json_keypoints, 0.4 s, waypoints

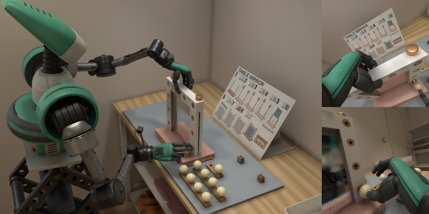R 500 -140 97, 94 0 -35, 22 -78 59, 50, tips 13 13 124, 24 77 125, 6 78 125, -10 40 66, -21 40 59. L 564 -1 300, 0 -20 -98, -100 -1 0, 30, tips 15 -25 124, 22 -70 125, 4 -70 125, -13 -71 121, -27 -71 109. Base. Camera -106 -1275 1026, 35 80 -49, 91 -41 -2
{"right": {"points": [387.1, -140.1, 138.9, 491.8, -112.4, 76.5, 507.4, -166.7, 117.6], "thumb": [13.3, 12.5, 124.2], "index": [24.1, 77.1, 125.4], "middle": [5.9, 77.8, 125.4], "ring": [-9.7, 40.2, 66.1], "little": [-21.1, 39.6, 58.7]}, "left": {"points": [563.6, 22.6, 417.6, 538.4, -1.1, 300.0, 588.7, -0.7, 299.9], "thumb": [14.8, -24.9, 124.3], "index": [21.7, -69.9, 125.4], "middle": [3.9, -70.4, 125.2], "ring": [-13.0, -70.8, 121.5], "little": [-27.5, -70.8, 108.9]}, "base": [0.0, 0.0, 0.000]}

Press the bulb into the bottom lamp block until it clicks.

{"right": {"points": [404.3, -142.9, 143.8, 510.5, -120.1, 84.9, 523.3, -166.1, 119.8], "thumb": [16.4, 19.4, 124.8], "index": [24.0, 77.2, 125.3], "ring": [-9.7, 40.3, 65.5], "little": [-21.4, 39.1, 59.5]}, "left": {"points": [561.5, 22.4, 417.5, 543.7, -1.0, 299.8, 578.9, -0.6, 299.7], "thumb": [15.7, -50.6, 116.3], "index": [20.5, -55.0, 121.3], "middle": [4.9, -60.8, 122.3], "ring": [-12.4, -66.3, 120.4], "little": [-27.4, -69.8, 108.8]}, "base": [-0.2, 0.0, 0.000]}
